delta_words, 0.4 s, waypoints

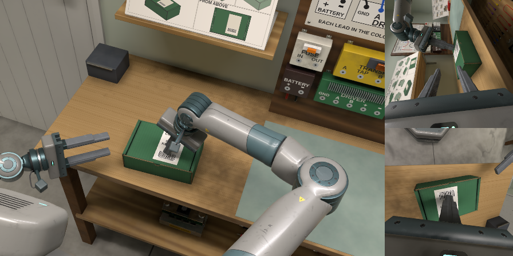R -22 1013 737, -26 94 22, -82 -33 47, 0. L -203 978 723, 90 11 41, -5 98 -17, 50. Base. Camera 1869, 4 78 63, 100 -5 0

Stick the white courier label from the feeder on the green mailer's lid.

R left 2 down 21 near 7 tipaway 0 L right 1 away 1 tipaway 0 B500500500
